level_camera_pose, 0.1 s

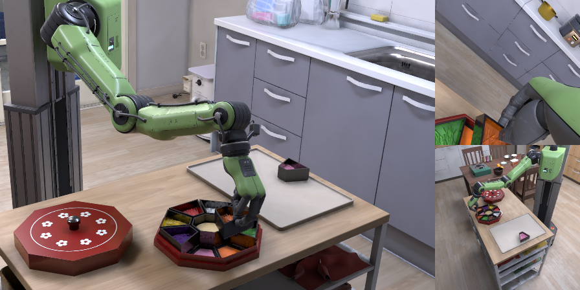R 84 673 1179, -21 98 5, 57 16 -80, 0, tips 14 39 124, 23 53 124, 6 54 125, -10 43 56. Base. Camera 788, 2 39 92, 100 -5 0
R521668545479598505557516420000t500500500i500500500m500500500r500500500 B500500500

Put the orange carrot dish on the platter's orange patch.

R521671545479598505557516420000t501508497i500495499m500496498
